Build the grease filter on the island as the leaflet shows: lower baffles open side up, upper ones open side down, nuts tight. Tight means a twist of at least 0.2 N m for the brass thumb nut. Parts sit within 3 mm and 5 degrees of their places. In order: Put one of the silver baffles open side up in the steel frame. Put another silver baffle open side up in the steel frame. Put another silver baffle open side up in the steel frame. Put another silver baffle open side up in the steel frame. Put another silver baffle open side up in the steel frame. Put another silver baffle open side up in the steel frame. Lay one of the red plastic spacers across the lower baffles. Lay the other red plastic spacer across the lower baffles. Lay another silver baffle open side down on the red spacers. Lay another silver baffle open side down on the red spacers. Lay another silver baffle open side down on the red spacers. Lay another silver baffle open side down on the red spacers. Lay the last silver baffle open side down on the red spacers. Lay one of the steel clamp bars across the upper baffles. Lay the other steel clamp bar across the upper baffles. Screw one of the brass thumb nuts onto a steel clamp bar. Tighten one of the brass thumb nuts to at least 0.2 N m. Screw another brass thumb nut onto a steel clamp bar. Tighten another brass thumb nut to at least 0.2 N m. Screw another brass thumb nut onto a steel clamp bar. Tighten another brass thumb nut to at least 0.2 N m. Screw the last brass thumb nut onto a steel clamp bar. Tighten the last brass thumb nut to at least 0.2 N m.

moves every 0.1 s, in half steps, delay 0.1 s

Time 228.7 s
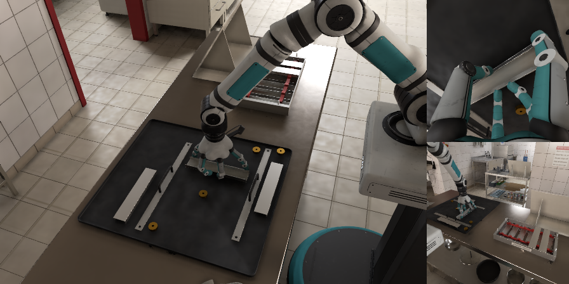C544 R492723456501600504464504407040t500472646i590470644m516522646r484522645l410470645e563587447

R511500522
R507500513t500510496m502491498r498493499
Rt500503499i500501500m501497500r499498500l500501500
Rt500499500i500499500m501500500r499500500l500499500
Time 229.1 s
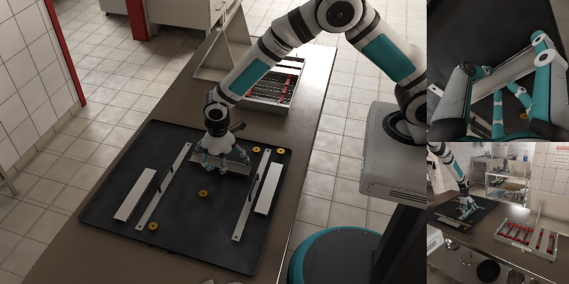C544 R494724460501600504464504407040t500471646i590470644m516522646r484523645l410470645e563587449

Ri500499500l500499500
Ri500501500m501500499r499500499l500501500
R502498501t500500499i500501500m501501500r499501500l500501500
Rt500498500m502502500r498502500
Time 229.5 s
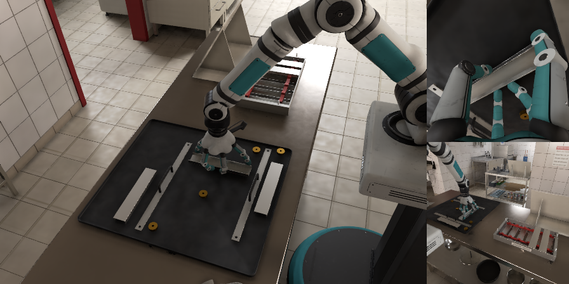C544 R494724460501600505464504407043t500469647i590469644m517524646r483524645l410469645e563587449

Rt500498500r498502500
Rt500498500r499501500
hold
R504496502
R503486506503500499500t500496500i509498496m503504500r498503500l491498495
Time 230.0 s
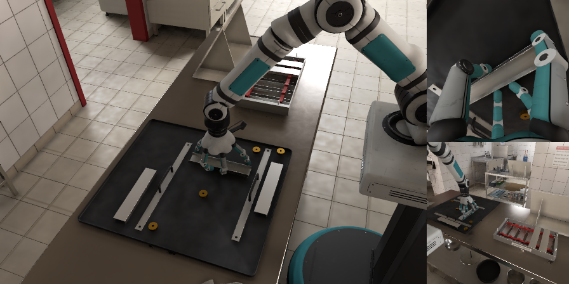C544 R494724460501600505464504407048t500467646i590469644m518525646r481526645l410470645e563587449

R505474512505500498500t500498500i513497493m502503500r499502501l487496492
R506472514508500497500t500495500i513497492m504505500r497505501l487496492
R507478517509500496500t500498500i513496491m502502500r498503501l487496491
R507488517507500495500t500495500i511497491m503504500r496505500l490497493
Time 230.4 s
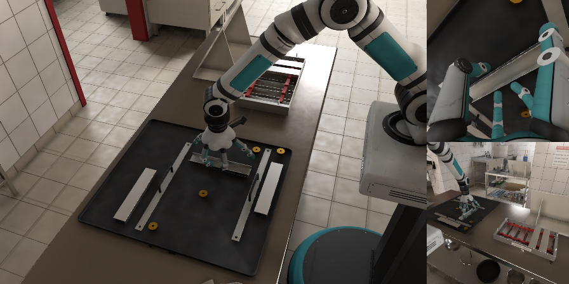C544 R495719463503599510465510407058t500463646i604466636m522530646r479529646l396466636e565585448

R508494515506500497500t500493500m504506500r495506500l492498493
R506498510t500493500i504499497m505507500r495507500l495499496
R504498505503500499500
hold
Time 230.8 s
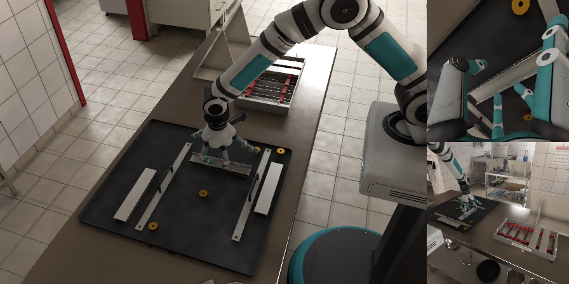C544 R496718465505599513465514407073t500456646i611464631m526536646r474536646l387463629e565585448

hold
hold
R502506501
R504512502
R504512502
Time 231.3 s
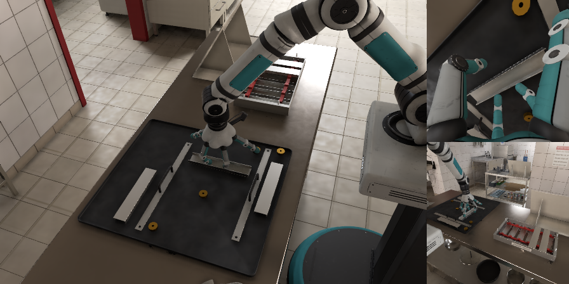C544 R496720465505599513465514407075t500455646i612464629m527537646r473537646l387463629e564586448

R502508501
R503508499m499500501
R503508499
R502510496
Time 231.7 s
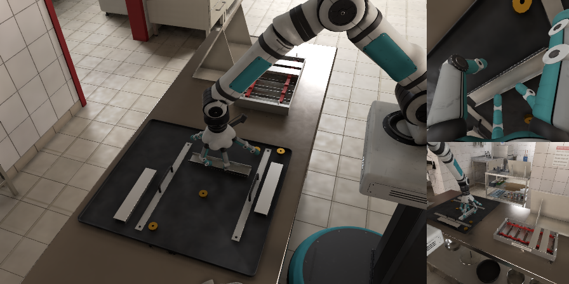C544 R495720465504599513465513407074t500455646i612464629m527536646r474536646l387463629e564586448

R501510494r500502501
R499510493m499503502r499503502
R500512491m499505502r499505502
R502514492m498506502
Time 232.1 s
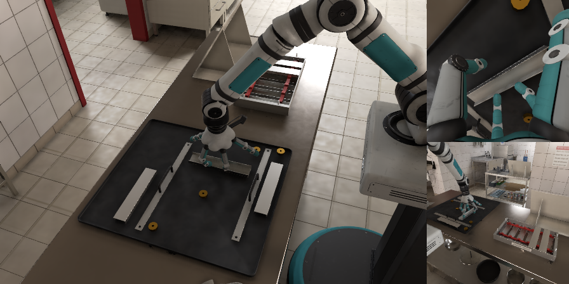C544 R495721464504599512465513407071t500455646i612464629m528533646r474534646l387463629e563586448

R501516494m498506502r499505502
R498506495m500501500r500501500
R501502494m501500500r500500499
R502502496500500500500
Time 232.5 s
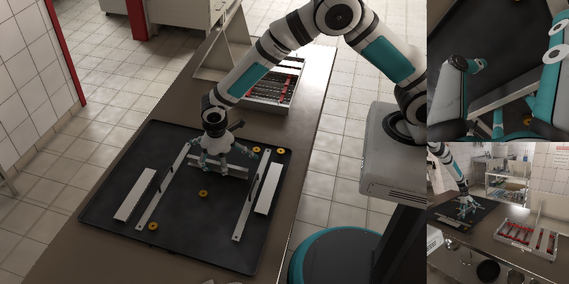C544 R494723462505599513465514407075t500455646i612464629m526537647r473537647l387463629e562588447

Rm501501500
Rm502502500
hold
Rr500499500
R501494498m502503501
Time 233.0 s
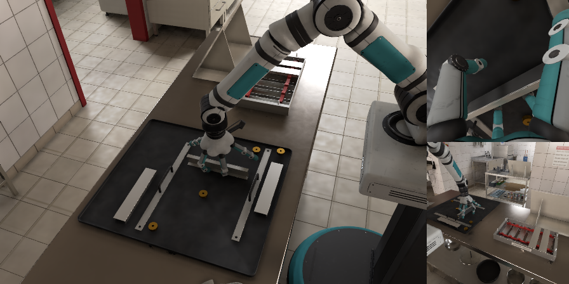C544 R494724462505599513465514407074t500455646i612464629m526535646r473537646l387463629e562588447

R499490493
R495486484
R493486474m500499500
R489486465
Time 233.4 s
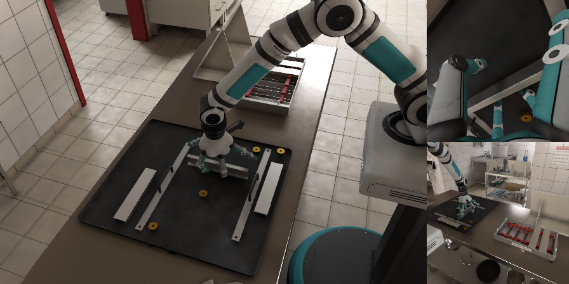C544 R493722459505599513465514407076t500455646i612464629m527538647r473537646l387463629e562588446

R486490461
R486494461
R488496462
R490496468
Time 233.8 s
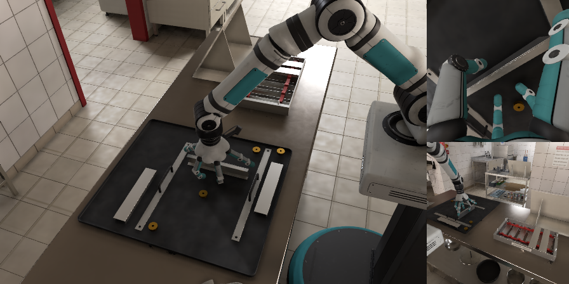C544 R490720450505599513465514407075t500455646i612464629m527537647r473537646l387463629e561588441

R493492474
R493490478
R495490479
R496492482
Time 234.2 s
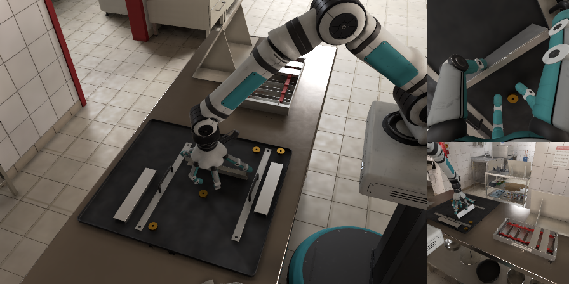C544 R488719444505599513465514407075t500455646i612464629m527537647r473537646l387463629e561589438

R497492485
R497496492
hold
R502498501
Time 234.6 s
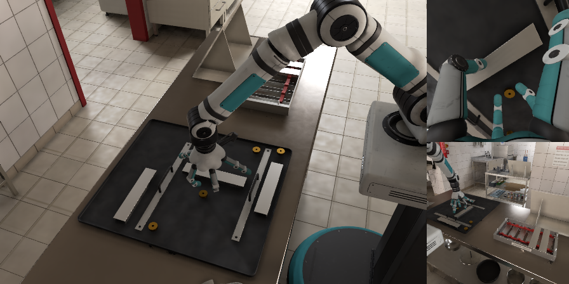C544 R487718442505599513465514407075t500455646i612464629m527537647r473537646l387463629e561589437

hold
R505498503t500501500m499499500r501499500
R508500515494500503500t500505500m496496500r503496500
R512502529486502506500t500508500m495493500r505494500
R515504535483502507500t500510500m493491500r506492500
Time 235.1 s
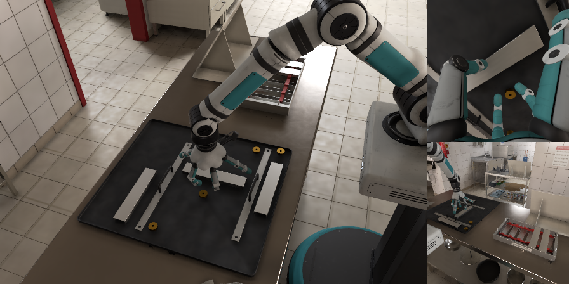C544 R488719445503600508464509407067t500459646i612464629m524534647r476534646l387464629e562588440

R515506532483502507500t500502500m499498500r501499500
R509512521t500506498i497501503m496495498r503495499l502500502
R505518507496500503500t500501500i501500500m499498500r501499500l500500499
R503520499t500503500m498497500r502497500l500500499
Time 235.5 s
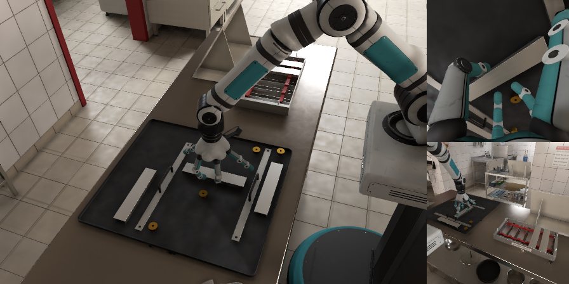C544 R489722449500600500463500407054t500466645i612464630m520528646r479529646l389464631e562587444

R502516501i501500499m499499500r501499500l499500499
R502510501t500507498i498501502m496495498r504495498l503501503
R504506502t500501500i501499499m499499500r501499500l499500500
Rt500502500i501499499m498498500r501498500l500500501
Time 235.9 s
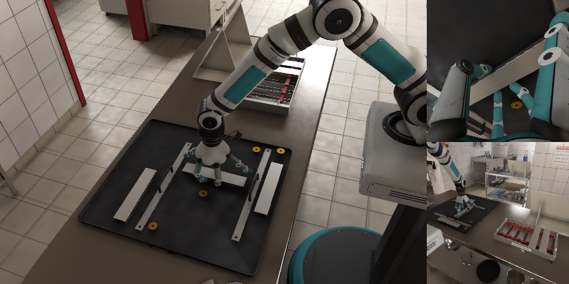C544 R489725449500600500463500407046t500470645i611464631m518525645r482526645l389464631e561589444

R502500501t500502499i498500501m498497499r501498499l505501504
Rt500505498i494502505m497495498r503496498l506502505
Rt500509497i494502505m495492497r505493498l506502505
Rt500510497i494502505m495492497r505493498l506502505
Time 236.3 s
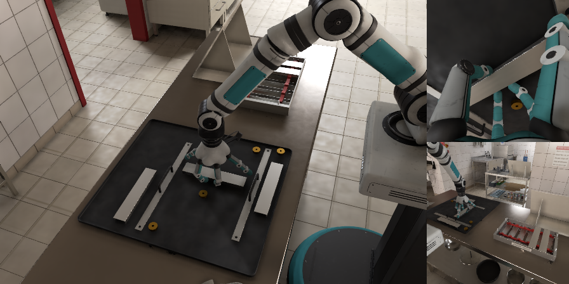C544 R489725449500600500463500407042t500471645i607465634m517523645r483524645l393465635e561589444

Ri494502505l506502505
Rt500510496i494502504m495492497r504493497l506502504
Ri494502504l506502504
Rt500511496
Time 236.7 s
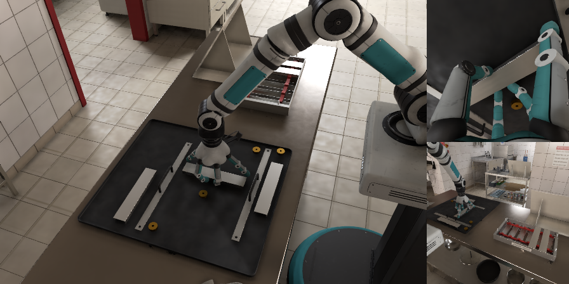C544 R489725449500600500463500407040t500472645i601467639m516523645r484523645l400467639e561589444

Ri495502503l505502503
R504490502
R504480502i495502503m497491496r503492497l504501502
R502462501i496501502l503501502
R504446502
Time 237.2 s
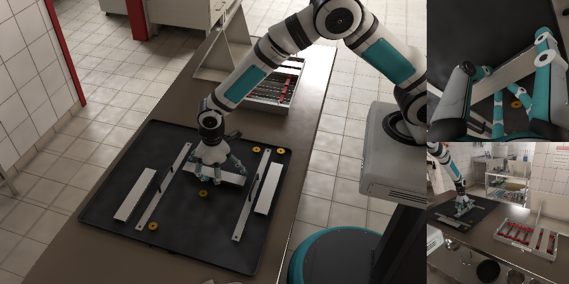C544 R489722449500600500463500407040t500472646i594469643m515523645r484523645l406469643e563587444

R505436507t500511495m497491497l503501501
R510436516i498501501r502492497l501500500
R517448532
R527462548i498501501l503501501
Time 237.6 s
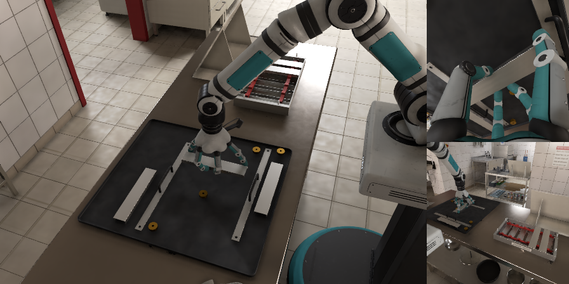C544 R490711450499600500463500407040t500472646i592469644m515523646r484523645l408470644e568582445

R535480568
R542492583
R548498593i498501501m498490497
R549496596501500503500
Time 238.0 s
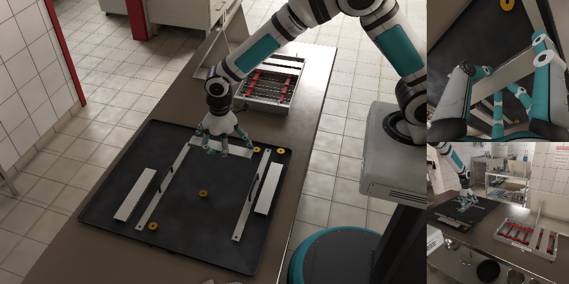C544 R497706464499600500463500407040t500472646i591470644m515523646r484523645l410470645e574577450

R549498596
R549498596
R548498597502498501500
R551498597
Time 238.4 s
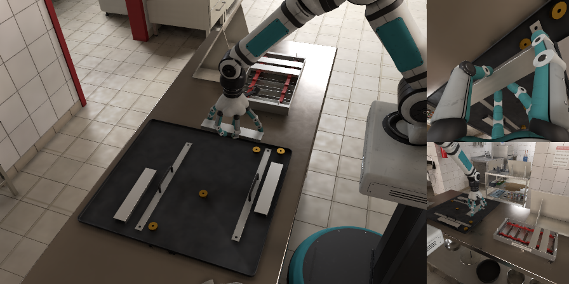C544 R508706487498600500464499407040t500472646i590470645m516523646r484523645l411470645e580575460

R551498597502500501500
R549498596
R548498597502500501500
R549498596m499490496r501492498
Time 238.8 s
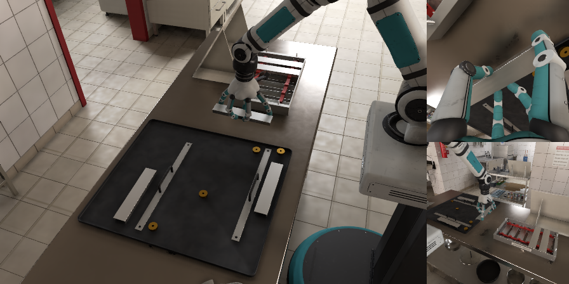C544 R518706508497600500464499407040t500472646i590470645m516523646r484523645l411470645e584575469

R549498596502500501500
R549498596
R549498596502500501500
R548498593
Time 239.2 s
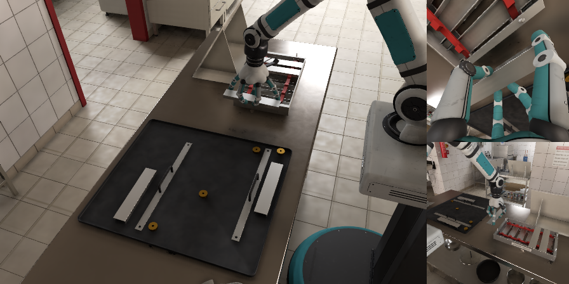C544 R527706526496600501464499407040t500472646i590470645m516523646r484523645l411470645e587577475

R548498595504500502500
R549498596
R549498596502500501500
R548498593m499489496r501491497
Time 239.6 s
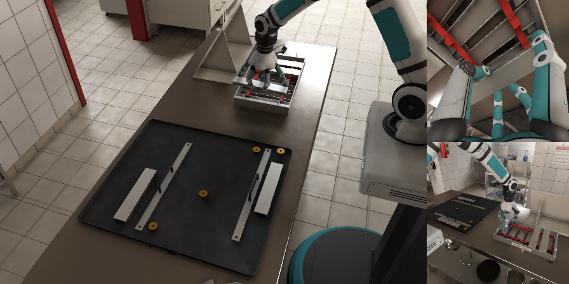C544 R538706550495600501465500406040t500472646i590470645m516523646r484523645l411470645e591581487

R547498592502500501500
R547498588
R540502575502500501500
R530508559
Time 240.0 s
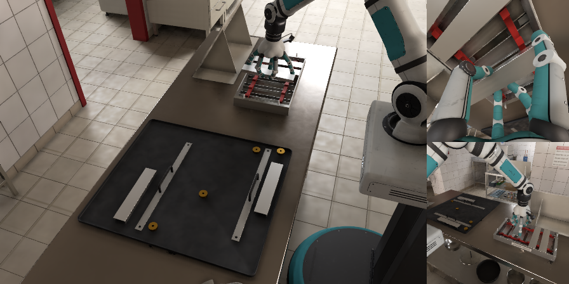C544 R548706570494600502465499406040t500472646i590470645m516522646r484523645l411470645e595587497

R521518538502500501500
R512522520
R505520507
R503514499
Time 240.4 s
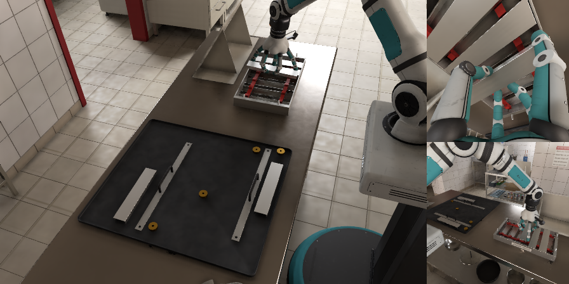C544 R551710577494600502465500406040t500472646i590470645m516522646r484523645l411470645e595591501

hold
hold
hold
hold
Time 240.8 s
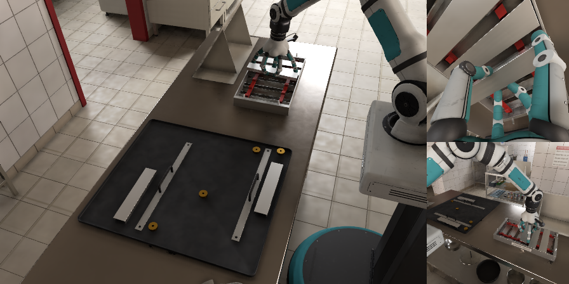C544 R552712577494600502465500406040t500472646i590470645m516522646r484523645l411470645e595592502

hold
R500498496m500489496r500491497
R498498495
hold
R501496498
hold
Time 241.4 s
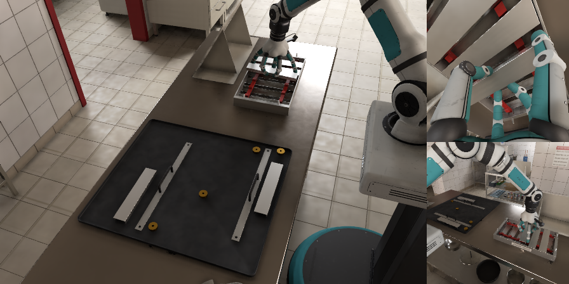C544 R551712577494600502465500406040t500472646i590469645m516522646r484523645l411470645e595592501

hold
R502500496498500499500
R500504496496500498500
R499508497
R501510498
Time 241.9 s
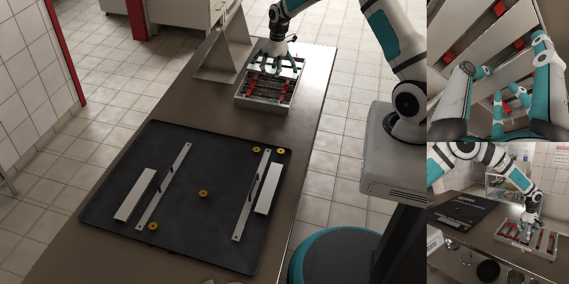C544 R551713577495600501465499406040t500472646i590469645m516522646r484523645l411470645e594593502

R506512497
R509514496
R506514497499500497500
R501512498497500494500
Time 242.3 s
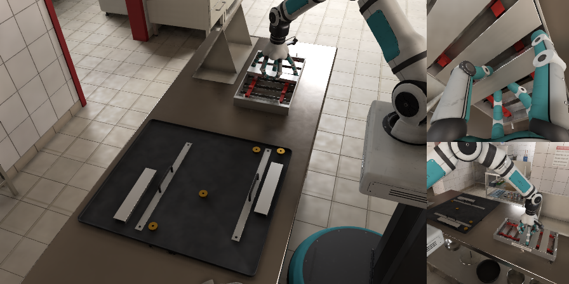C544 R552717577495600500465499406040t500472646i590469645m516522646r483523645l411470645e594595503

R499510497497500492500
R499506497498500495500t500512494m501490497r499491497
R498500499499500497500
hold
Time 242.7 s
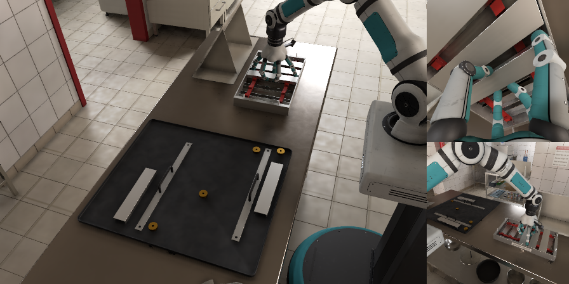C544 R552719577500600498465498406040t500471646i590469645m516522646r483522645l411470645e592597504

hold
R502498496
Rt500509496m499493498r500494498
Rt500503498i500501500m500497499r500498499
Rt500499500i500501500m501500500r499500500l500499500
Ri501500500m501500500r499500500l500499500
Rt500499500i500500501m501500500r499500500l500501500
Ri499500500m501501500r499501500l500501500
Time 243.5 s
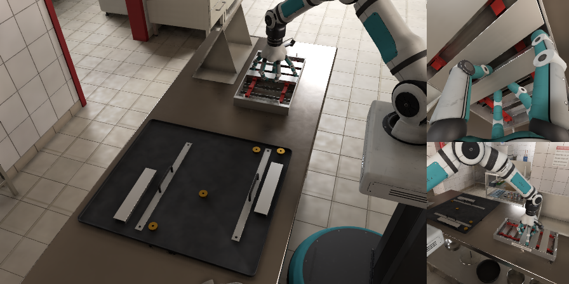C544 R552719577500600498465498406043t500469646i591469644m517524646r483524646l411469645e592597504

Rt500498500i499500500m502501500r498502500
Rm502501500
Rt500499500
R501490498
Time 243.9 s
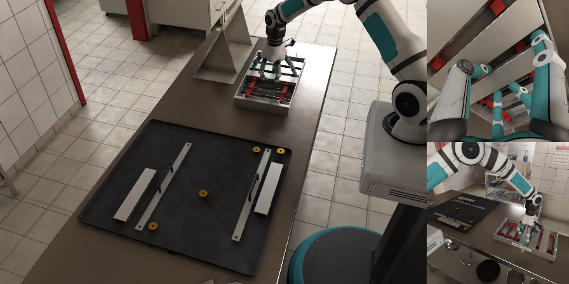C544 R552719577500600498465499406047t500468646i590469645m518525646r481526646l411469645e592597504

R501480498t500501500m499499500r501499500
R501464498i502500499m499500500l498500499
R502452496i512497493m500501500r500500501l489497494
R500454487500496500500t500499501i515496491m501502500l484496491
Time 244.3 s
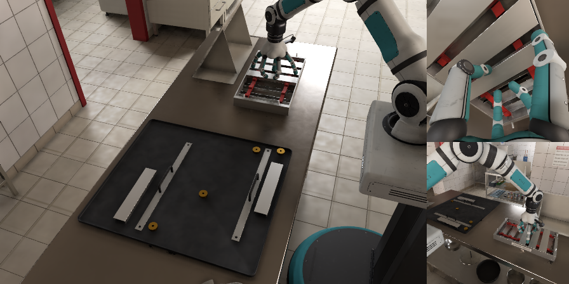C544 R551713577500600499465499406046t500469646i591469644m518525646r482525646l410470644e593595503

R499462472500490500500i515496490r499501501l486496491
R494478452500484500500i512497491l488497492
R492490433500478500500t500499500i508498493r500501500l491497493
R491496414501472498500i506499495r500501500l493498494
